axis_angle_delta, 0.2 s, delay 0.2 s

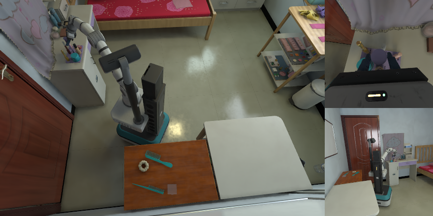R 772 -207 123, 47 40 -79, 66 -75 1, 49. Base. Camera -419 558 1194, 15 -42 -90, -92 -38 2

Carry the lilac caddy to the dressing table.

position: -1.7 -0.9 4.8
base: 0.0 0.0 0.0
